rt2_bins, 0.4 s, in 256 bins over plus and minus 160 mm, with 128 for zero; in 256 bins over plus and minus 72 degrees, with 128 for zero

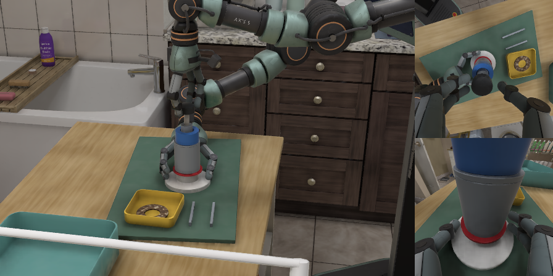R 660 46 34, 33 85 -41, 94 -32 10, 84, tips 0 -51 145, 12 50 146, -12 50 146. L 662 50 208, 0 0 -100, 74 67 0, 48, tips 0 33 145, 12 -32 146, -12 -33 146. Base. Camera 1071 1344 757, -30 -85 -42, -94 34 0

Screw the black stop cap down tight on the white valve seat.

0 128 128 128 128 128 128 85 128 128 128 128 128 128 128 128 128 127 128 128 128 128 213 159 128 128 128 128 128 128 128 129 128 128 128 128
